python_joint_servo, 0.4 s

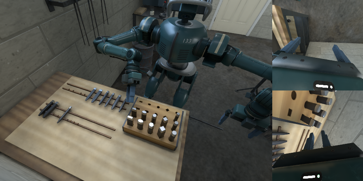R joints 83 35 -74 115 -132 72 -63, 534 -35 171, 70 34 -62, 28 67 69, 25. L joints 75 82 -62 109 93 -103 27, 379 420 114, 0 0 -100, 0 100 0, 110. Torso joints 285. Base. Camera 852 190 664, -58 -35 -74, -53 85 1
right.servo_j([1.443, 0.607, -1.294, 2.008, -2.306, 1.249, -1.104])
right.gripper.move(0.025)
left.servo_j([1.307, 1.439, -1.084, 1.909, 1.615, -1.794, 0.467])
left.gripper.move(0.110)
torso.move(0.285)
base.move(0.000, 0.000, 0.000)

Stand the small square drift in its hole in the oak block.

right.servo_j([1.255, 0.849, -1.105, 1.945, -2.270, 1.136, -0.698])
left.servo_j([1.308, 1.439, -1.084, 1.909, 1.614, -1.795, 0.467])
